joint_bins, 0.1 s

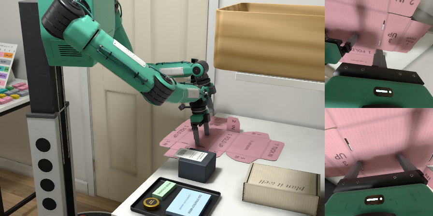R joints 50 -8 -91 57 43 -74 93, 537 137 16, 16 -6 -99, 33 94 0, 110. L joints 12 28 -18 98 31 -81 0, 574 290 98, 31 -12 -94, 34 94 0, 0. Torso joints 831. Base. Camera 547 -1505 749, -11 93 -34, 99 12 1

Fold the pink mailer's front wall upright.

128 128 128 128 128 128 128 255 112 133 133 139 127 138 129 1 128 128 128 128
